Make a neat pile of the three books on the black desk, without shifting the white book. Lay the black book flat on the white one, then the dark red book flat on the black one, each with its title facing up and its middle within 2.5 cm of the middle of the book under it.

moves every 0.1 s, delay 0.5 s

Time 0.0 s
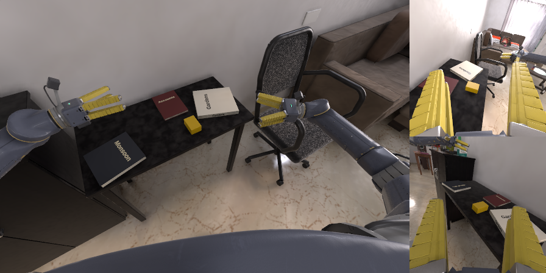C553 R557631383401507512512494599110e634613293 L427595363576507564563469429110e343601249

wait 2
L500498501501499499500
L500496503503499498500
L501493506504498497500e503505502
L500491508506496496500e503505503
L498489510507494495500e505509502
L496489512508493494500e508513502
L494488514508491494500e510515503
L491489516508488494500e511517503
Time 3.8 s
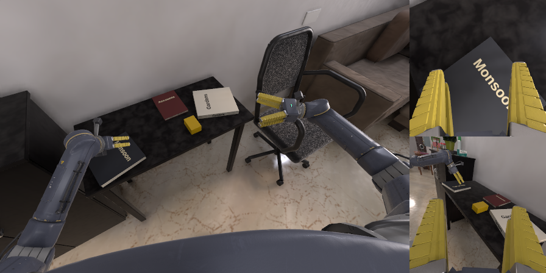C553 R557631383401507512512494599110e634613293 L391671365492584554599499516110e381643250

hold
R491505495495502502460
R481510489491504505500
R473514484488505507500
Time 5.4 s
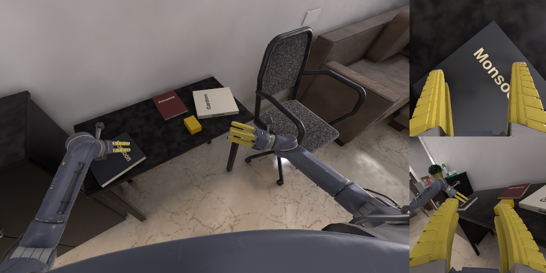C553 R524647365406491533525550583071e622636272 L390676363492585552599500516110e382644249

R468518482485507508500 L552513501499499500500e537515508
R468518482484506508500 L552513502499499500500e538513507
R467518481484506508500 L552513502e538512507
R466519482484506508500 L551513501499499499500e537511506
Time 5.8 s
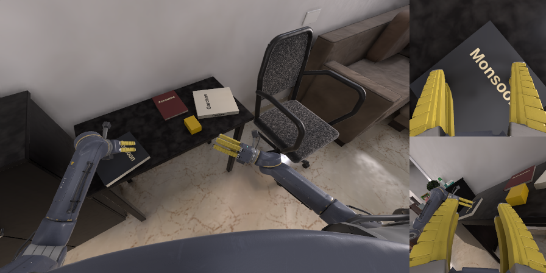C553 R508656356412488546523574564071e612645262 L404676364491586551599500516109e390647252

R466520481484506508500 L548513500e535509504
R465520481484506508500 L541513500500499500500
R463521481485506507500 L531512500
R461522481485506507500 L518509500
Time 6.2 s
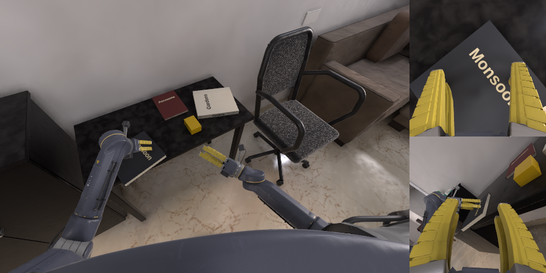C553 R496663349417489555519587545071e599653251 L421676365491586550598500518109e405652256

R461522481484506508500 L509507499
R465519483486505507500 L504507499
R472516486490504505500
R485510492494502502500 L503507500
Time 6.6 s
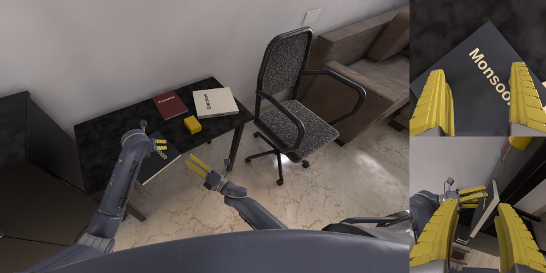C553 R478673339425494566509598519071e581659239 L437676365490586550598500519108e417655259

R495503498
hold
R500500500500500500500
hold
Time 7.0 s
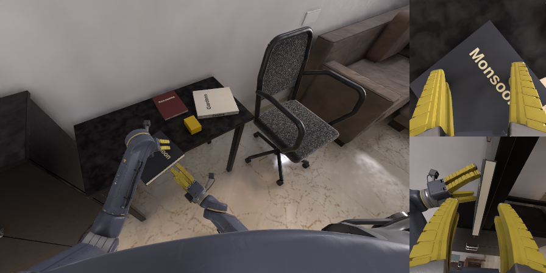C553 R464681332430499571500600501071e562660228 L438676365490586550598500519109e418655259

L502506499
L502499499
L502489500
L500474502
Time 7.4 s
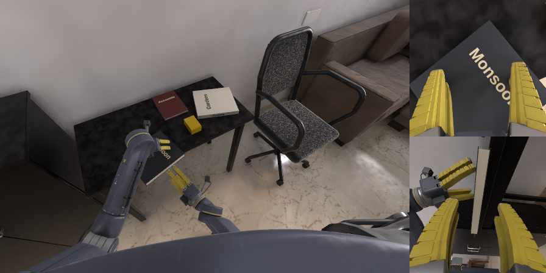C553 R464681332430500572500600500071e560660227 L438676365490586550598500519109e418655259

R499500501 L499463505501501500500
R493500506 L497461514503504500500e502494520
R487500511 L493464524506507500500e491490522
R483500514 L490471532508510499500e477487521
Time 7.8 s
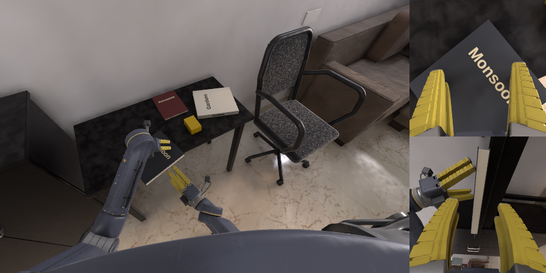C553 R464681332430500571500600500071e560660227 L439673365490586550598500519110e419655259

R482499515 L489477537510512499500e468484519
R483500515 L489482539511513499500e466483517
R483500514500501500500 L489484540511513499500e468483515
R485500513 L488484540511513499500e472482515
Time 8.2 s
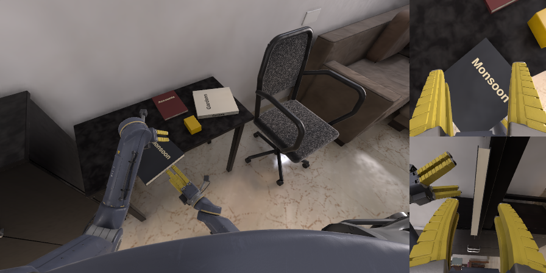C553 R460681336430500571500600500071e557661229 L437657372495583556599499511110e419652267

R487499511 L488483540511513499500e475482515
R493500506 L489484539511512499500e478482515
L489485538511512499500e480482515
R500501500 L491487532510511499500e477480514
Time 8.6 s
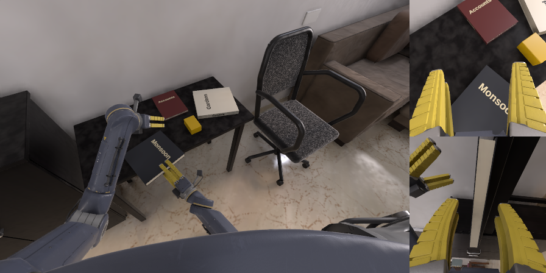C553 R453681341430500572500600500071e549661236 L433649387506575566600497494110e406645276

L493490525508508499500e476480511
L495495513e484487506
L498499504501502500500e494496501
hold
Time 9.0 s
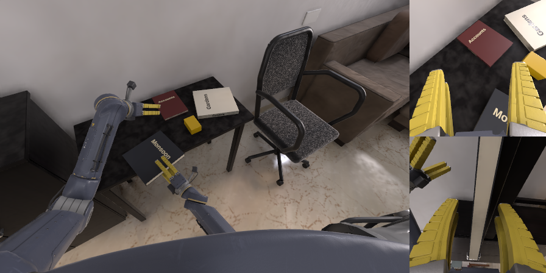C553 R450681344431500572500600500071e546661238 L428642407521562575596499474110e396637283

hold
hold
hold
R500500500500500500460
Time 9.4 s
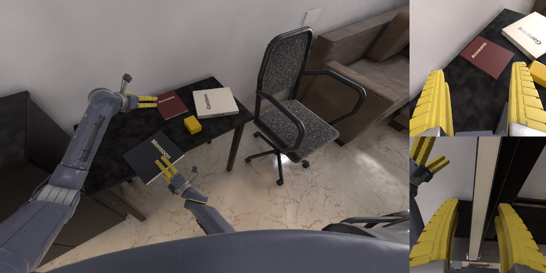C553 R450681344431500572500600500071e546661239 L426639412526559577595500468110e390631287

R500500500500500500460
R500500500500500500460
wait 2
R500500500500500500460
R500500500500500500460
R500500500500500500460
hold
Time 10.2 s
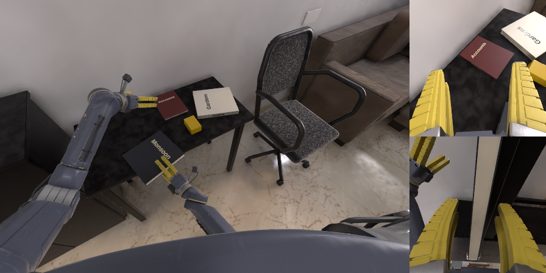C553 R450681344431500572500600500069e546661239 L426640412526559577595500468110e390631286

hold
hold
hold
R499494501
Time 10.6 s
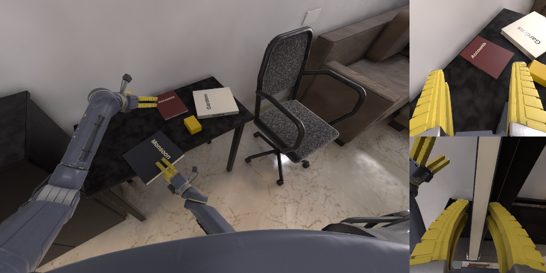C553 R450681344431500572500600500025e546661239 L426640412526559577595500468110e390631286

R499485501
R499472501500500500500
R499464501
R497458503
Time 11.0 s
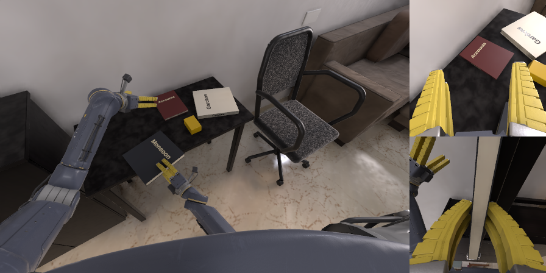C553 R450681344431500572500600500020e546661238 L426640412526559577595500468110e390631286

R493456507
R490461511
R489469511
R492479508
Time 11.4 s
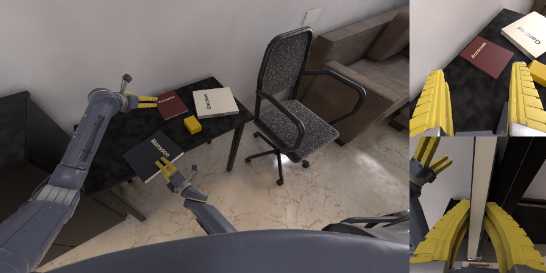C553 R450673344431501572501600499020e550661240 L426640412526559577595500468110e390631286

R496490504
hold
hold
R501499500502500502500
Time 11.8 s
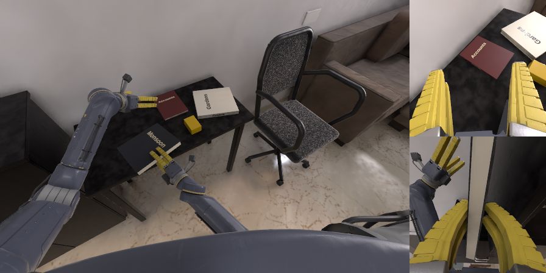C553 R446657348431502572501600499020e552661249 L426640412526559577595500468110e390631286

hold
hold
hold
R511498510501503501500
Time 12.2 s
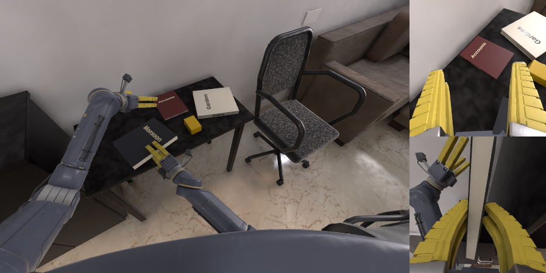C553 R445653349431501572501600499020e551661251 L426640412526559577595500468110e390631286

R523497522501505501500
R532497531502507501500
R537497535502509501500
R539498536501509501500
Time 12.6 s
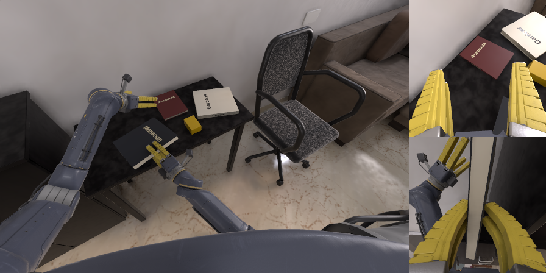C553 R445653349431500572500600500020e551661251 L426640412526559577595500468110e390631286

R540498536501509501500
R540497537501510501500
R539497536501510501500
R539497536502509501500
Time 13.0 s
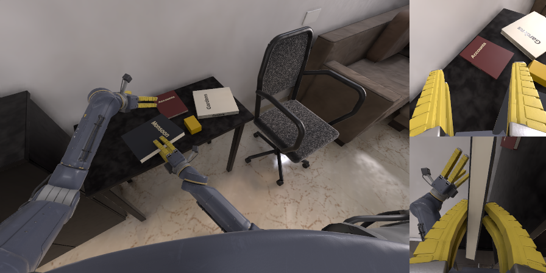C553 R456653359437500578500600500020e553661253 L426640411526559577595500468110e390631286

R539497536502509501500
R539497536501509501500e496498512
R539497536501509500500e495498513
R539496536501509500500e495497515
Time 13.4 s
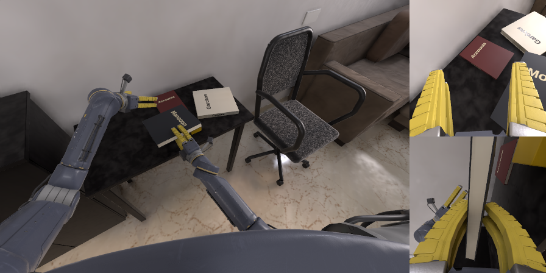C553 R473652375449500586500600499020e555661256 L426640412526559577595500468110e390631286

R538497535501510501500
R538497536501510501500
R538498535501509500500
R538502534501508500500
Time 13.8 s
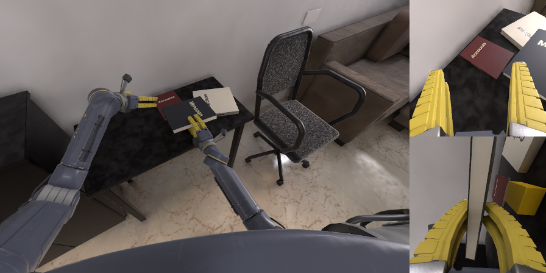C553 R491652391461500592499600500020e555660263 L426640411526559577595500468110e390631286

R533508531501508500500
R520520521500505500500
R508530510498502500500
R502533503495501499500
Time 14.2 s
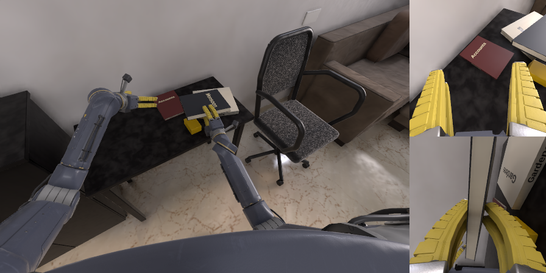C553 R508651407474500597499600500020e553658271 L426640411526559577595500468110e390631286

R499528501492500498500
R499522500491500498500
R500521499490500498500
R500518500490500498500
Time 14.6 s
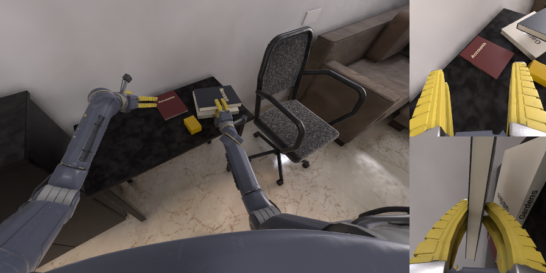C553 R519658418483502599500600498020e549656276 L426640411526559577595500468110e390631286

R500516500491499499500
R500510500494499499500
R500505499
hold
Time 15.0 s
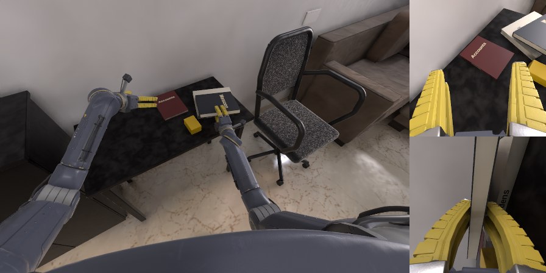C553 R520670419484515598502599486019e552656278 L426640412526559577595500468110e390631286

hold
R500501500498500499515
hold
hold
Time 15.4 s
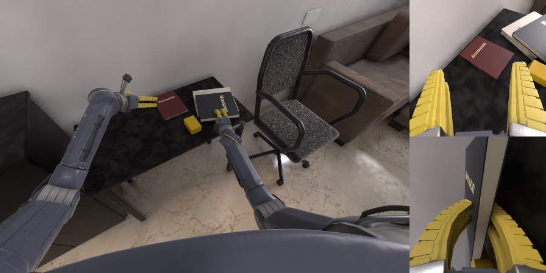C553 R520675419484524596504597477021e555655280 L426640412526559577595500468110e390631286

hold
hold
hold
R501502497
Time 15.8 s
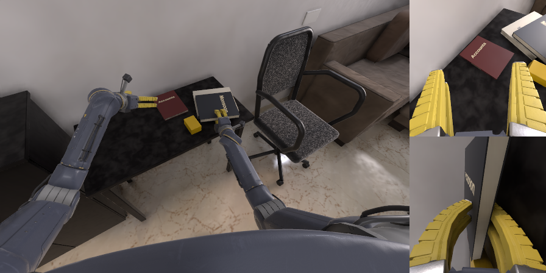C553 R520675419484524596504597477021e555655280 L426640412526559577595500468110e390631287

R503502486
R505501474499499500500
R505497469497499499500
R504492473494500499500
